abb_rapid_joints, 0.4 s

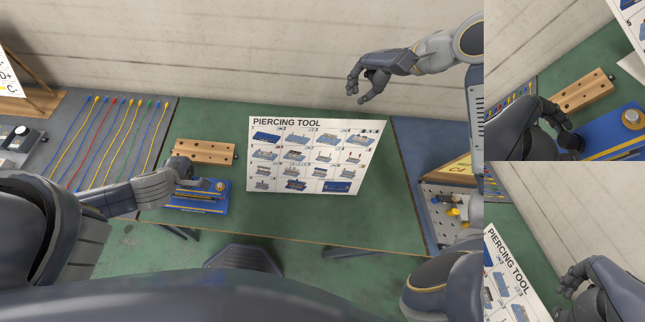R joints 51 66 -52 100 66 -91 2, 513 -218 394, 0 0 -100, 87 50 0, 17, tips 15 31 125, 23 63 125, 6 63 125, -10 40 66, -21 39 60. L joints 88 60 -139 129 -2 -69 80, 329 214 156, 0 -1 -100, -99 -16 0, 28, tips 16 -24 125, 24 -67 126, 6 -68 126, -10 -40 61, -21 -39 56. Torso joints 782. Base. Head 8 62. Camera 97 10 764, 46 7 -88, 14 -99 0
T_ROB_R: MoveAbsJ [51.1,66.2,-52.4,100.1,65.9,-91.4,2.5], vmax, fine, tool0;
T_ROB_R: g_MoveTo 17.0;
T_ROB_R: Set_thumb [15.1,31.0,124.6];
T_ROB_R: Set_index [23.5,62.9,125.5];
T_ROB_R: Set_middle [6.4,63.1,124.9];
T_ROB_R: Set_ring [-9.8,40.4,65.9];
T_ROB_R: Set_little [-21.2,38.9,59.6];
T_ROB_L: MoveAbsJ [88.1,59.9,-138.8,128.9,-1.6,-68.5,80.3], vmax, fine, tool0;
T_ROB_L: g_MoveTo 28.5;
T_ROB_L: Set_thumb [16.5,-24.0,124.7];
T_ROB_L: Set_index [23.9,-67.5,125.8];
T_ROB_L: Set_middle [6.2,-67.5,125.8];
T_ROB_L: Set_ring [-9.7,-39.7,61.3];
T_ROB_L: Set_little [-21.2,-39.1,55.7];
Set_torso [782.1];
Set_base [0.0,0.0,0.0];
Set_head [8.0,61.9];

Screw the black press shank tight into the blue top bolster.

T_ROB_R: MoveAbsJ [51.1,66.2,-52.4,100.2,65.9,-91.4,2.5], vmax, fine, tool0;
T_ROB_R: g_MoveTo 17.1;
T_ROB_R: Set_thumb [15.2,31.1,124.8];
T_ROB_R: Set_index [23.6,62.3,125.6];
T_ROB_R: Set_middle [6.4,63.3,125.0];
T_ROB_R: Set_ring [-10.2,40.4,65.8];
T_ROB_R: Set_little [-21.0,38.8,60.0];
T_ROB_L: MoveAbsJ [87.7,48.6,-137.4,128.0,-6.6,-85.9,87.0], vmax, fine, tool0;
T_ROB_L: g_MoveTo 32.3;
T_ROB_L: Set_thumb [15.5,-23.0,124.7];
T_ROB_L: Set_index [23.9,-70.3,125.6];
T_ROB_L: Set_middle [6.2,-70.3,125.8];
T_ROB_L: Set_ring [-9.6,-40.4,65.5];
T_ROB_L: Set_little [-21.1,-39.1,58.7];
